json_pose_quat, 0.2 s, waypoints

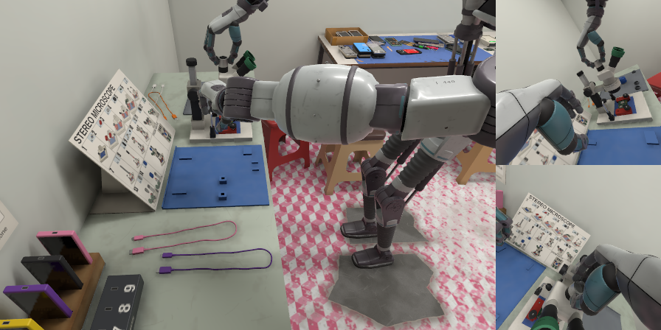R 762 -33 1090, 5 0 -100, 100 1 5, 26, tips 21 34 153, 34 81 154, 9 81 155. L 786 239 1025, 21 -37 -91, -45 79 -42, 47, tips 21 -24 153, 34 -92 155, 9 -92 154. Base. Camera 718 980 1478, -3 -76 -65, -100 4 -1
{"right": {"position": [0.762, -0.033, 1.090], "rotation": [0.019, 0.703, 0.711, 0.020], "gripper": 0.026, "thumb": [0.021, 0.034, 0.153], "index": [0.034, 0.081, 0.154], "middle": [0.009, 0.081, 0.155]}, "left": {"position": [0.786, 0.239, 1.025], "rotation": [0.055, -0.252, 0.943, -0.210], "gripper": 0.047, "thumb": [0.021, -0.024, 0.153], "index": [0.034, -0.092, 0.155], "middle": [0.009, -0.092, 0.154]}, "base": [0.000, 0.000, 0.000]}

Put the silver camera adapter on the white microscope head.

{"right": {"position": [0.762, -0.034, 1.091], "gripper": 0.027, "index": [0.034, 0.082, 0.154]}, "left": {"position": [0.786, 0.238, 1.025], "index": [0.034, -0.093, 0.155]}}
